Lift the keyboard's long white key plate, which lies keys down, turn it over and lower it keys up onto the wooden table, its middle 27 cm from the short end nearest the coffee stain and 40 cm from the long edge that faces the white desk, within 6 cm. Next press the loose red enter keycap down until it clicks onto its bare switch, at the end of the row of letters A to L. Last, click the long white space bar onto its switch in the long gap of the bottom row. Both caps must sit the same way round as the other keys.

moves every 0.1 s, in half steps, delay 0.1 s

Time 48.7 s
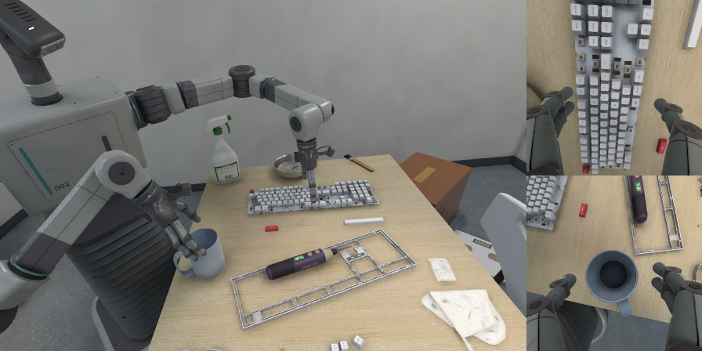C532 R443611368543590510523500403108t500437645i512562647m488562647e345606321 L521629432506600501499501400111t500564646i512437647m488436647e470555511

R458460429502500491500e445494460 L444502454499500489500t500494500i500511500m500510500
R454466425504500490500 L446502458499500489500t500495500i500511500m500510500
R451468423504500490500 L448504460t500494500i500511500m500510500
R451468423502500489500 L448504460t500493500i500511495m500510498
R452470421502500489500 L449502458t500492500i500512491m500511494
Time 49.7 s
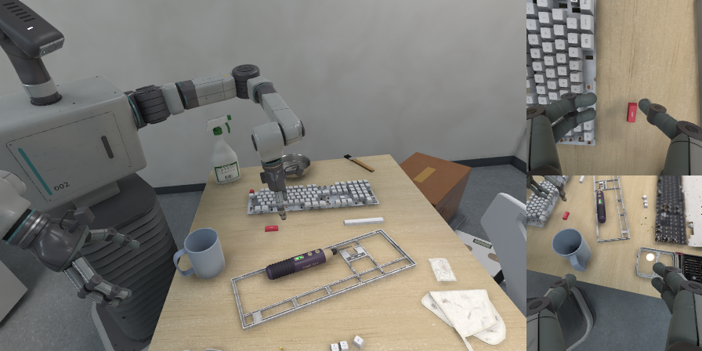C532 R421594330559580514523500403108t500437645i512562647m488562647e311604307 L496631410509600500499501400053t500541641i512472631m488470632e475554502

R470482453 L455502463499500513500t500490490i500505499m500506499
R487490481500500497500 L459500465498500511500t500492495i500505500m500506500
L473500479499500507500t500494498m500505500
L488500492t500495500
Lt500495500
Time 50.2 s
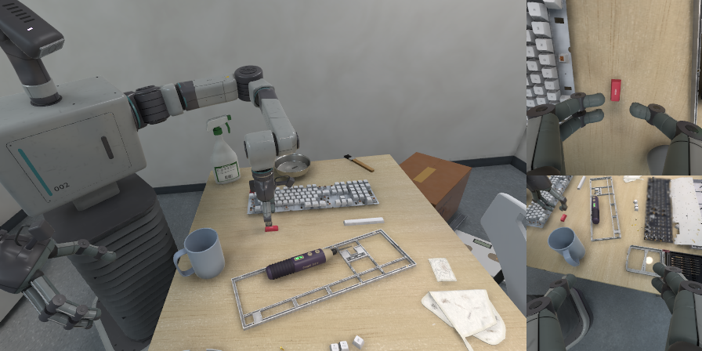C532 R416591321562577515523500403108t500437645i512562647m488562647e302602305 L487633403500600500499500400030t500527629i512481631m488480631e478554495

Lt500498500
Lt500497499i500502499m500502499
Lt500498500i500500499m500501500
R499498502
L499498502t500497499i500501499m500502499
Lt500499500i500500501m500499500
Lt500498500i500499501
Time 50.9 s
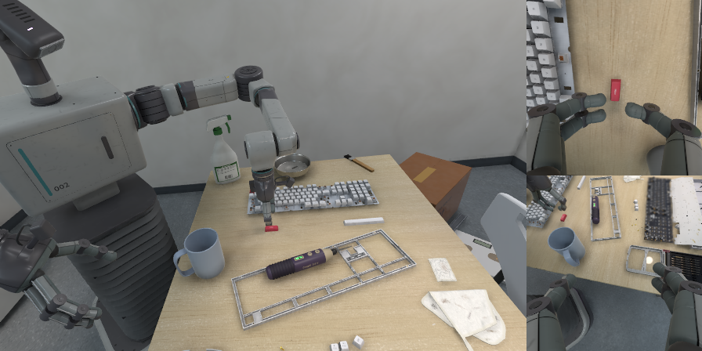C532 R416591322562577515523500403108t500437645i512562647m488562647e302602305 L487633403500600500499500400023t500522629i512482630m488483630e478554495

Li500499501
hold
L499506502
L500524500
L500538500
L500540500
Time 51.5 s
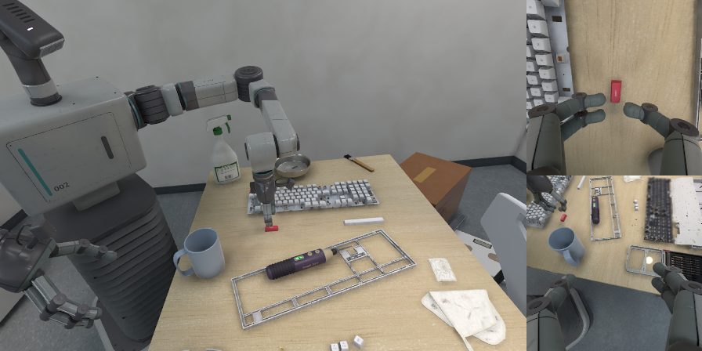C532 R416591322562577515523500403108t500437645i512562647m488562647e302602305 L487635403500600500499500400021t500520629i512482631m488482630e478555494

L500532500
L500526500
L499518502
hold
hold
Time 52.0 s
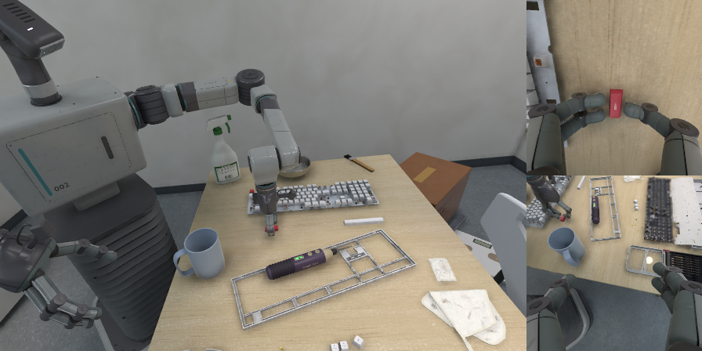C532 R416591322562577515523500403108t500437645i512562647m488562647e302602305 L488644403500600500499500400021t500520629i512482631m488482630e479557492

hold
Lt500495500i500505500m500505500
hold
Lt500495500i500505500m500505500
Lt500497500i500505500m500505500
Lt500497500i500505500m500505500
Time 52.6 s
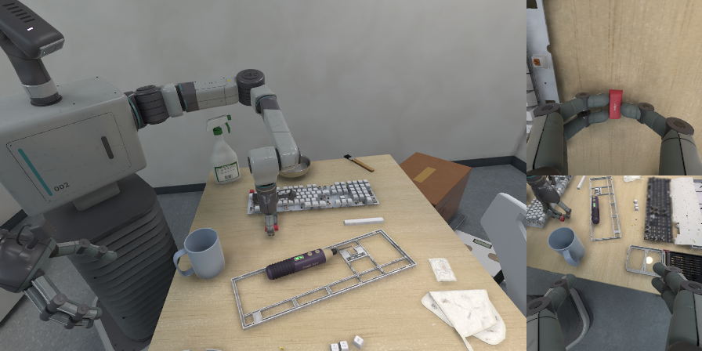C532 R416591322562577515523500403108t500437645i512562647m488562647e302602305 L487644403500600500499500400012t500515629i512486631m488486630e478557493

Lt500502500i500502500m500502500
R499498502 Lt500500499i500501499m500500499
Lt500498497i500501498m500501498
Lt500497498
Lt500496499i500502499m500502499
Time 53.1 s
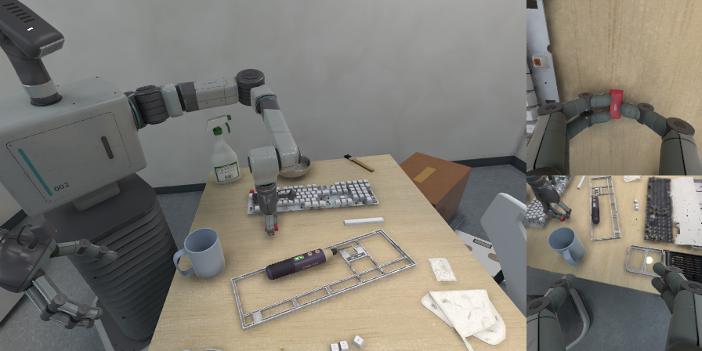C532 R416591322562577515523500403108t500437645i512562647m488562647e302603305 L487644403500600500499500400010t500515629i512489630m488488630e478557493

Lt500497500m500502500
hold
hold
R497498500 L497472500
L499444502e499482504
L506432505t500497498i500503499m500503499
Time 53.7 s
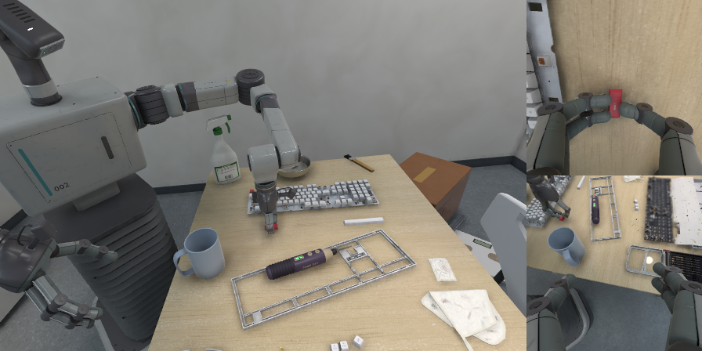C532 R416591322562577515523500403108t500437645i512562647m488562647e302603305 L487641403500600500499500400008t500514629i512489630m488489630e478557493

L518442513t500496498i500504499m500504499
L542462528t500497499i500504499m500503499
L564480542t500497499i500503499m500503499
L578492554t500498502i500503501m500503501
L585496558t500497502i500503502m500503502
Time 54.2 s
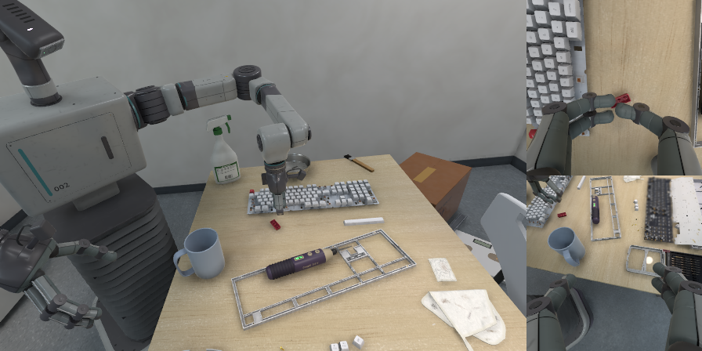C532 R416591322562577515523500403108t500437645i512562647m488562647e302603305 L498631409500600500499500400000t500509627i512493629m488493629e476554499

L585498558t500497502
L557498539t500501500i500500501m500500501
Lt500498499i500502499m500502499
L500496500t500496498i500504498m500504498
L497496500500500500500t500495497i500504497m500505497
